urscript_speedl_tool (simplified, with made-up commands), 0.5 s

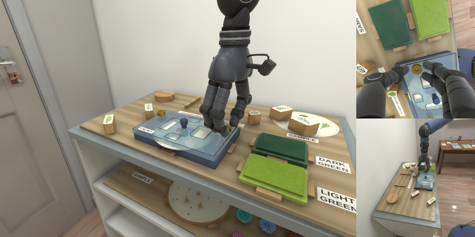R 111 204 392, 0 100 0, -79 0 -61, 31, tips 0 -27 176, 15 26 178, -15 26 178. Camera 276, -2 43 90, 100 5 0

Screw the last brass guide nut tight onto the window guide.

speedl(in_tool([0.000, 0.001, 0.002, 0.00, 0.00, 0.00]), a=5)
rq_move(230)
set_thumb([0.000, 0.020, 0.000])
set_index([0.000, -0.022, 0.000])
set_middle([0.000, -0.020, 0.000])
